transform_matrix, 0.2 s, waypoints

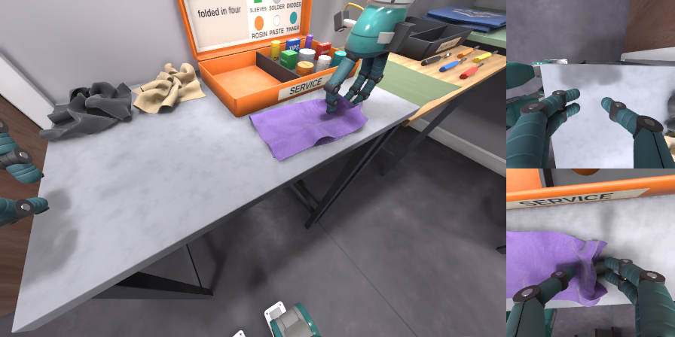R 361 -359 23, 1 0 -100, 0 -100 0, 41, tips 0 -30 145, 12 28 147, -12 28 147. L 365 121 69, 0 0 -100, 100 -1 0, 30, tips 0 24 145, 12 -23 147, -12 -23 147. Base. Head -30 52. Camera 173 -37 213, 53 -31 -79, -50 -87 0
right matrix: 1.000 -0.004 0.006 0.361 -0.004 -1.000 0.003 -0.359 0.006 -0.003 -1.000 0.023; gripper: 0.041; thumb: 0.000 -0.030 0.145; index: 0.012 0.028 0.147; middle: -0.012 0.028 0.147
left matrix: 0.007 1.000 -0.002 0.365 1.000 -0.007 -0.002 0.121 -0.002 -0.002 -1.000 0.069; gripper: 0.030; thumb: 0.000 0.024 0.145; index: 0.012 -0.023 0.147; middle: -0.012 -0.023 0.147
base: 0.000 0.000 0.000
head: -0.522 0.909

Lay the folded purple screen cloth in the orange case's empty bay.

right matrix: 1.000 -0.012 0.007 0.360 -0.012 -1.000 0.005 -0.364 0.007 -0.006 -1.000 0.023; thumb: 0.000 -0.029 0.145; index: 0.012 0.028 0.146
left matrix: 0.007 1.000 0.003 0.365 1.000 -0.007 -0.002 0.121 -0.002 0.003 -1.000 0.069; gripper: 0.031; thumb: 0.000 0.025 0.145
